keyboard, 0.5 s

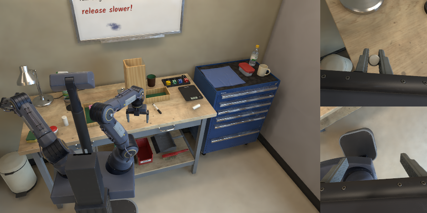R -115 1041 1127, 0 100 0, 100 0 -4, 110. L -959 1185 1362, 13 79 59, 98 -1 -20, 19. Base. Camera 1435, 2 63 77, 100 -3 0

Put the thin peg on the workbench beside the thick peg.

L> d20 r29 s116 k12 q8 l4 x19
